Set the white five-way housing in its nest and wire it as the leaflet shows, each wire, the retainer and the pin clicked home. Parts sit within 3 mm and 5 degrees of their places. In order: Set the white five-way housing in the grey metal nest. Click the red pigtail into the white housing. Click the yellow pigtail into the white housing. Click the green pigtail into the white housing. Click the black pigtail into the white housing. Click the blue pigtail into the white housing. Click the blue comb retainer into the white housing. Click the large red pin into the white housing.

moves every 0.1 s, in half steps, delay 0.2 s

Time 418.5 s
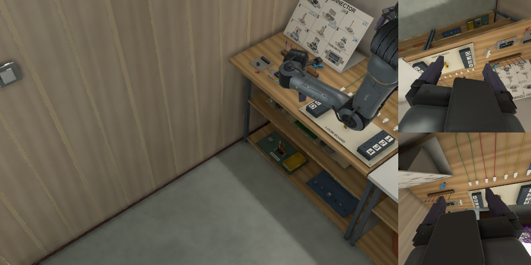C550 R693801635476597507545518413094e703752545 L590809566518595524481479596094e617752482

hold
B501500503
B503501511
B506501522
B509502533
B512503543
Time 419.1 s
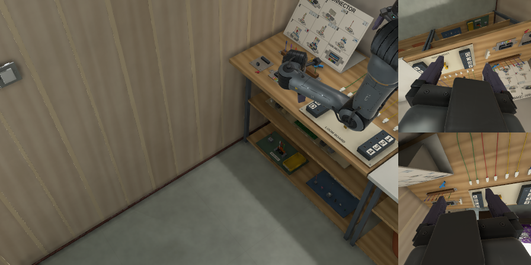C550 R687801637476597506548518414094e700752547 L586809564517595525477479595094e616752481

B515504551
B517504559
B519505565
B520505570
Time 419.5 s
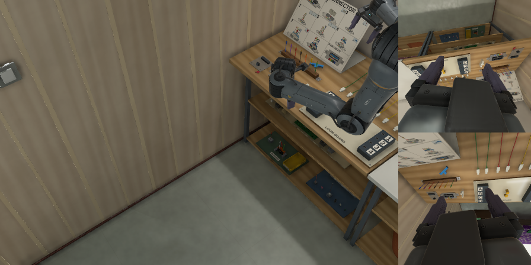C550 R659801641475597502561518423094e686752555 L570809554513595527463479590094e613752476

B521506574
B521506577
B521506577
B521506575
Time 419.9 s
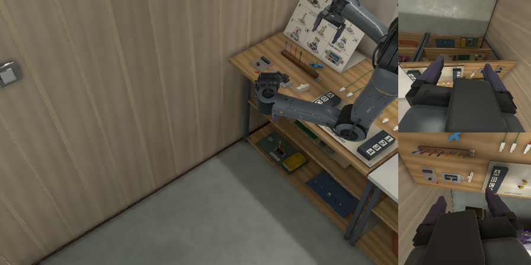C550 R617801640475597497577518439094e663752561 L551809534506595530443479580094e610752469

B521506572
B520505569
B518504563
B515504556
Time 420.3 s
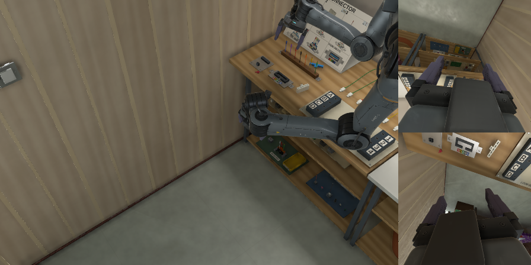C550 R581801630476597492588518455094e645752563 L537809513500595530429479567094e609752462

B513504548
B511503539
B508502528
B505501518
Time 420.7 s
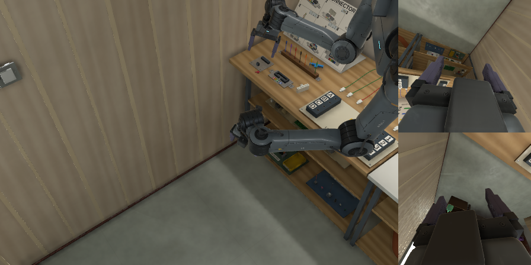C550 R553801617478597488594517471094e626752561 L530809494495595530418479554094e609752456

hold
hold
hold
hold
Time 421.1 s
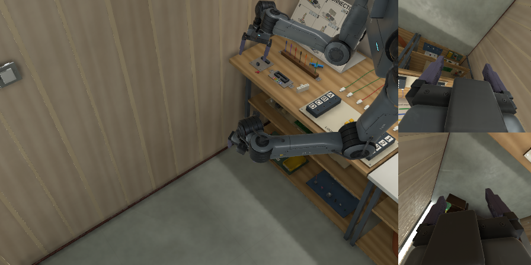C550 R546801613479597487595518475094e620752560 L528809489494595529416479550094e609752453

hold
R527508506502508492500
R554516513505518483500
R579522521508532473500
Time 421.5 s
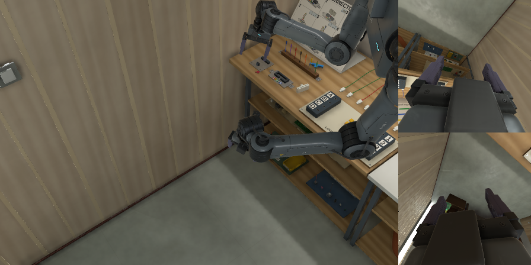C550 R547801613479597487595517474094e620752560 L528809489494595529416479550094e609752453

R591524524512544464478
R593526524517548461500
R592524522519550462460
R590522521523550463460
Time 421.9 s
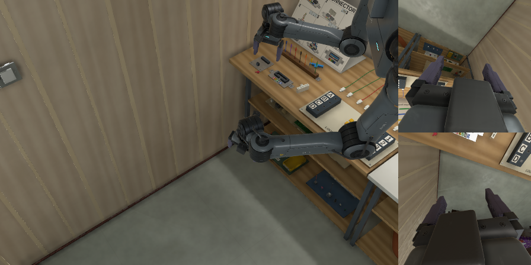C550 R567807618504600500584497445094e639753578 L528809490494595529416479550094e609752454

R589522523529550465460
R592522522532546468472
R592520522531542471500
R578516518524532480500
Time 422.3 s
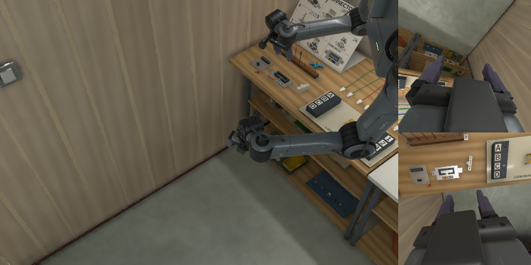C550 R585811623530595513559492420049e648748595 L528809490494595529416479550094e609752454

R554512513515520490500
R527508506507508496500
hold
hold
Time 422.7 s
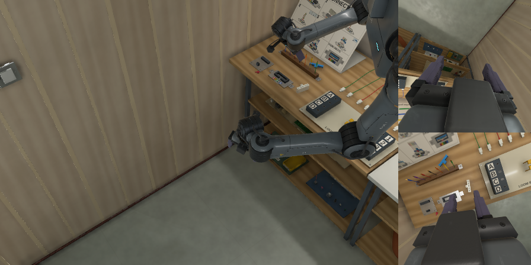C550 R601815626545587521541500409042e653743605 L529809489494595529416479550094e609752453

hold
hold
R500506500e498508501 L500508500e500508500
R500520500e498520501 L500520500e500520500
R500534500e498534499 L502534501e500534500
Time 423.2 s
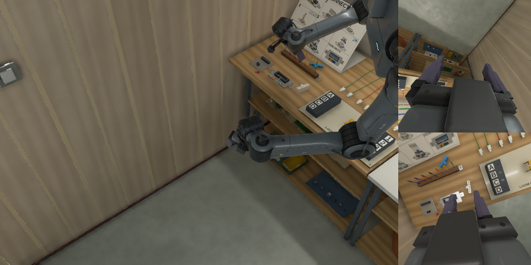C550 R600815626545587521541500409042e653743605 L528809489494595529416479550094e609752453

R500546500e497544495 L500546500e500542494
R500550500e496546493 L500552500e499544487
R501544498e497542495 L500546500e500542494
R500538500e500540500 L500538500e500540500
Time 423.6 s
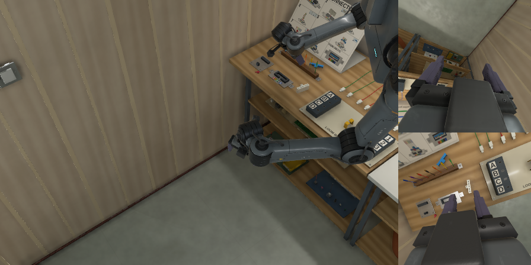C550 R600822626545587521541500409042e653749604 L528816490494595529416479550094e609759452

R499540502e498542499 L499540502e500540500
R500540500e498540499 L500540500e500540500
R500538500e500538500 L500538500e499538502
R500538500e500538500 L500538500e499538502
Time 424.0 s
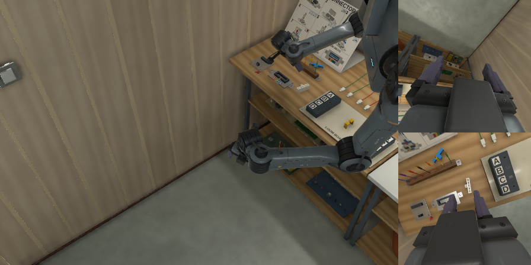C550 R600832626545587521541500409042e652759603 L528826490494595529416479550094e609768451

R500538500e500540500 L500538500e500540500
R500538500e499538502 L500538500e499540502
R500532500e500536506 L500532500e500538508
R500520500e504528509 L500520500e501532517
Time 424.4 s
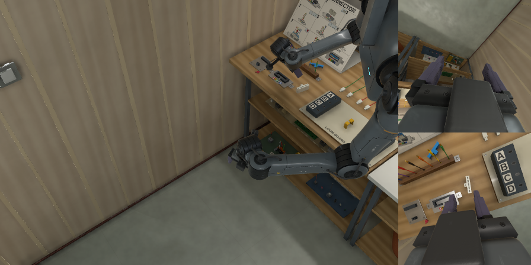C550 R600841626545587521541500409042e653768603 L528835490494595529416479550094e609777451

R500508500e502514507 L500508500e501516513
Re500504500
hold
hold
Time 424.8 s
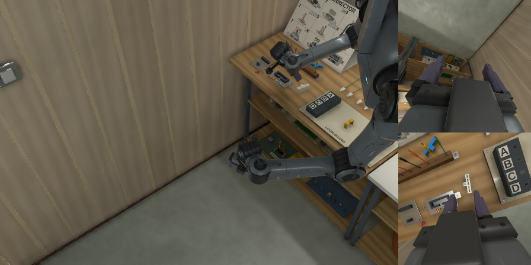C550 R600845626545587521541500409042e653773605 L529840490494595530416479550094e609783454

hold
R512518503
R522538502501502498500
R530552502
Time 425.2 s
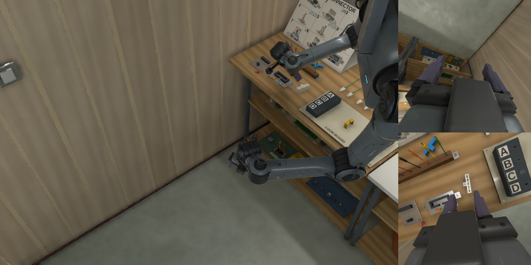C550 R601846626545587521541500409042e653774604 L528840490494595529416479550094e609783454

R529554506
R527546508500500500500
R519534505
R510518503
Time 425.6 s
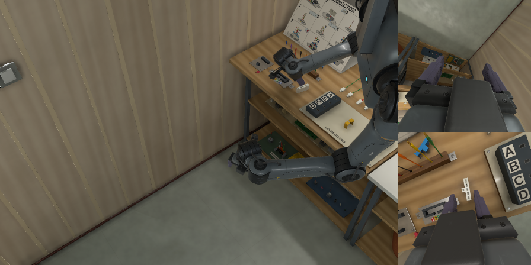C550 R606856627546586520540500408042e654778596 L528840489494595529416479550094e609783454

R502506501
hold
hold
R505508504
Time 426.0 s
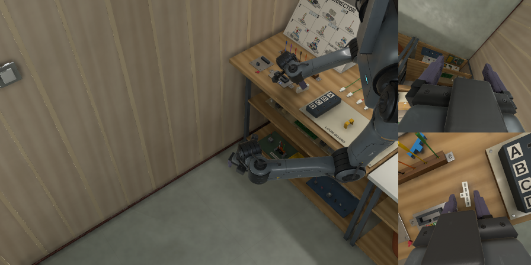C550 R609860628546586520540500408042e654780590 L528840489494595529416479550094e609783454

R509518505
R510522503
R510518503500500500460
R506510502500500500460
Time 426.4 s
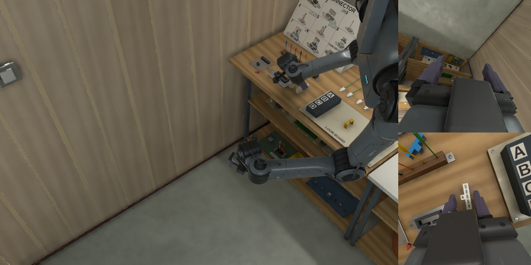C550 R610863629546586520540500408042e653781588 L528840489494595529416479550094e609783453

R501502502500500500460
R500500500500500500463
R500500500
hold
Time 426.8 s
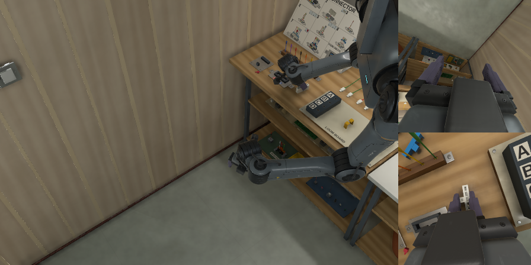C550 R611865629546586520540500408023e652782585 L528840489494595529416479550094e609783453

R500498500
R499482502
R496464505499496502500
R487464515495478505500
R477476521488460507500
